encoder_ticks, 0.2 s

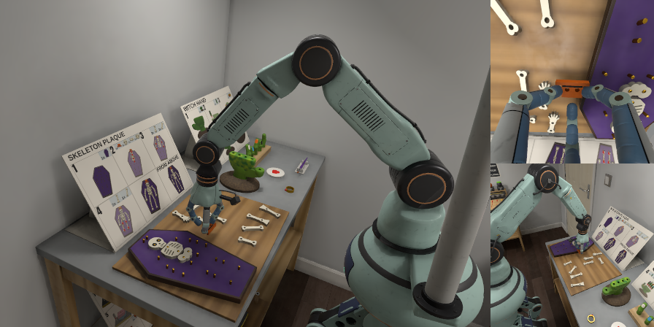R joints -10 39 99 -2 35 -49, 491 93 61, 0 0 -100, 48 88 0, 29, tips 0 -26 146, 20 13 145, -15 9 144. Torso joints 278. Base. Camera 152 803 695, 28 -84 -47, -92 -37 11
1931,2488,3174,2022,2444,1486,29,0,-26,146,20,13,145,-15,9,144,278,0,0,2048

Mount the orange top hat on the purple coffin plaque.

1898,2541,3024,2016,2545,1515,14,0,-20,144,16,6,143,-16,9,143,278,0,0,2048
